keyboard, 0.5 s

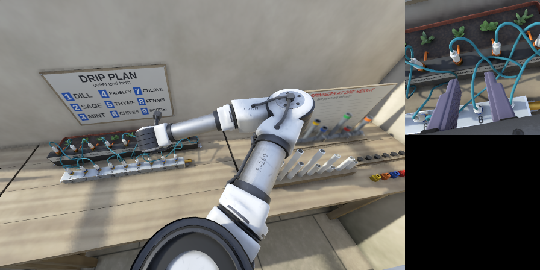R -183 483 436, -14 74 66, 98 0 20, 30. Base. Head -9 46. Camera 657, 0 72 69, 100 0 0

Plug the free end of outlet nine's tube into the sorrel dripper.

> a78 r28 s103 k10 q5 l3
